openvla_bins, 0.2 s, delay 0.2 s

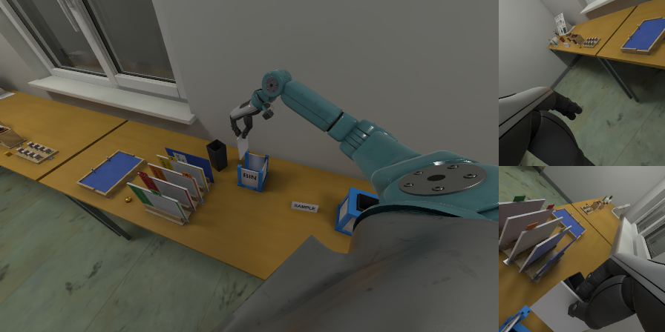R -27 -113 659, 0 68 73, -95 -24 22, 0, tips 16 40 124, 21 52 125, 4 52 125. L -530 275 266, 0 68 73, 84 40 -37, 96, tips 15 12 123, 21 -106 124, 4 -106 125. Base. Head -39 47. Camera 655, 0 -68 -73

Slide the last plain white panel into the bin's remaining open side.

128 128 128 128 128 128 0 128 128 128 128 128 128 128 128 128 128 128 128 128 128 128 255 128 128 128 128 128 128 128 128 128 128 128 128 128 128
